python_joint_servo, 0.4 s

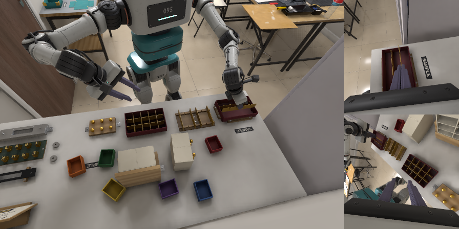R joints 74 77 -58 99 -57 96 22, 399 -308 222, -5 57 -82, 8 -82 -57, 44. L joints 69 5 -63 58 30 -110 -72, 607 171 68, 16 47 -87, 94 -33 0, 1. Torso joints 385. Base. Camera 852 -423 744, -46 32 -83, 52 85 5
right.servo_j([1.296, 1.336, -1.005, 1.723, -1.003, 1.669, 0.390])
right.gripper.move(0.044)
left.servo_j([1.207, 0.083, -1.094, 1.006, 0.523, -1.927, -1.249])
left.gripper.move(0.001)
torso.move(0.385)
base.move(0.000, 0.000, 0.000)

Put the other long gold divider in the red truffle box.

left.servo_j([1.193, 0.080, -1.099, 0.997, 0.516, -1.909, -1.245])
left.gripper.move(0.000)
